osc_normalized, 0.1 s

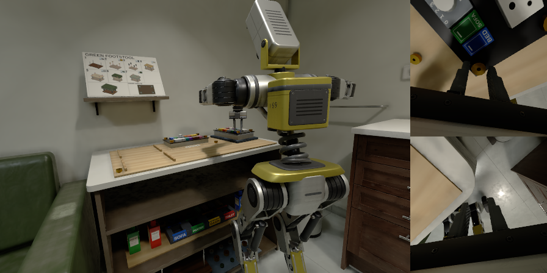R 407 -272 927, 0 0 -100, -19 -98 0, 31. L 516 -3 894, 0 0 -100, -44 -90 0, 30. Base. Camera -634 421 1075, 97 -17 -18, -18 -98 -4

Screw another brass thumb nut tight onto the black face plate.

[0.000, 0.000, 0.000, 0.000, 0.000, 0.000, 0.44, 0.000, 0.000, 0.000, 0.000, 0.000, 0.344, 0.45, 0.000, 0.000, 0.000]
